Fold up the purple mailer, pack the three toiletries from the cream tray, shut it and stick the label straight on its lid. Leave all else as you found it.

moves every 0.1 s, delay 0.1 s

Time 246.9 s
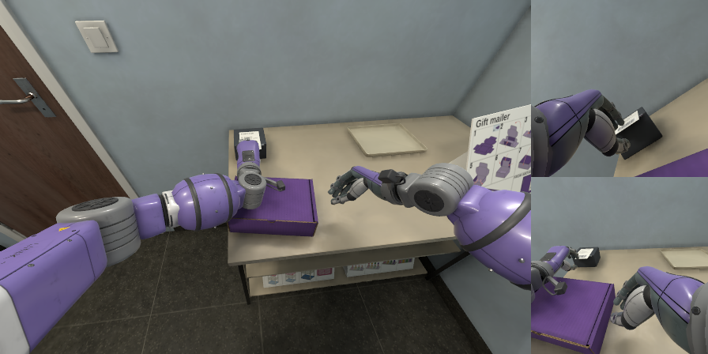C546 R547602331443582503512504599014t515532625i521561625m504561626r488562622e615565243 L490611381491571570509570430026t515474625i521433625m504433625r487432622e437572288

hold
hold
L500500499
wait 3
L497505518
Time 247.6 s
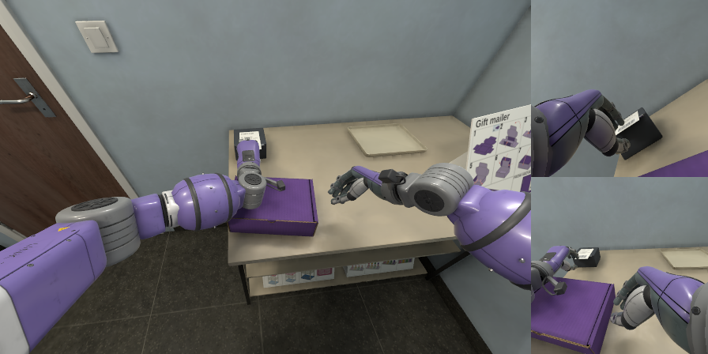C546 R547602331443582503512504599014t515532625i521561625m504561626r488562622e615565243 L490610381491571570509570429026t515474625i521433625m504433625r487432622e437572288

L495508535
L495505536
L497502527
L498500515
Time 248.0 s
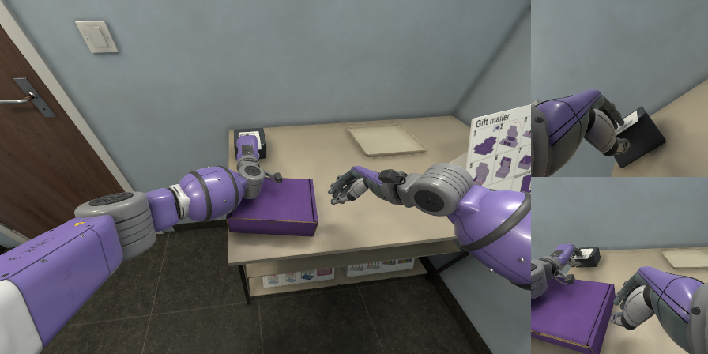C546 R547602331443582503512504599014t515532625i521561625m504561626r488562622e615565243 L488613392491571570509570429026t515474625i521433625m504433625r487432622e444571290

hold
hold
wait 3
L500499501t500494500i500505500m500505500r500505500
hold
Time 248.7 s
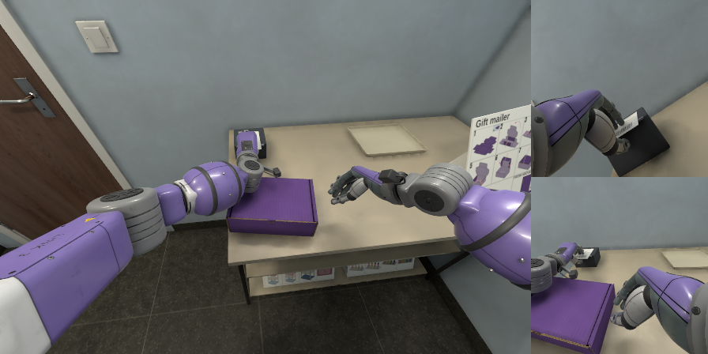C546 R547602331443582503512504599014t515532625i521561625m504561626r488562622e615565243 L488613396491571570509570429026t515474625i521433625m504433625r487432622e448570291

L500498501t500494500i500505500m500505500r500505500
Lt500495500i500505500m500505500r500505500
Lt500495500i500505500m500505500r500505500
L500499500t500495500i500506500m500505500r500505500
